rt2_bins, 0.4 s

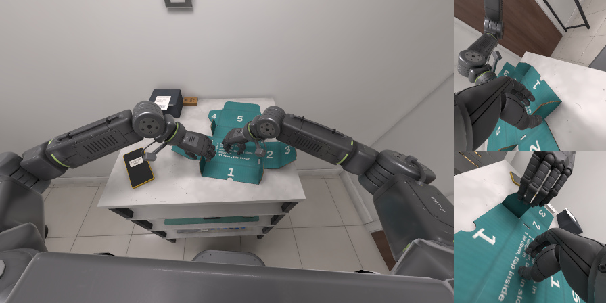R 483 2 866, 7 1 -100, 24 97 3, 27, tips 13 20 104, 18 59 106, 3 60 105, -10 59 102, -23 62 92. L 414 105 915, 21 -2 -98, 10 99 0, 28, tips 13 -19 105, 18 -60 105, 3 -60 105, -10 -60 102, -23 -62 92. Base. Camera 121 5 1358, 59 3 -81, 6 -100 0

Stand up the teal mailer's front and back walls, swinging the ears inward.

0 128 128 128 128 128 128 134 127 128 128 128 128 128 128 128 128 128 128 128 128 128 128 128 127 119 130 128 128 205 128 122 128 128 133 128 128 132 128 128 132 128 128 132 128 128 128 128
